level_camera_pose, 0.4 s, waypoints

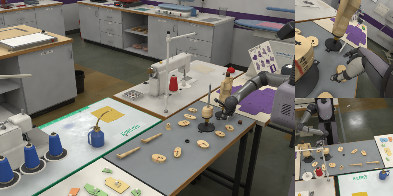R 487 947 1713, -27 93 26, 68 0 73, 47, tips 13 -1 104, 12 79 105, 5 37 62, -8 34 55. Base. Camera 1795, 0 43 90, 100 0 0
R622737678473593526568500573047t500500500i500500500m500500500r500500500 B500500500

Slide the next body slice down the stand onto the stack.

R631748675480585549593500537046i500501500m500499500
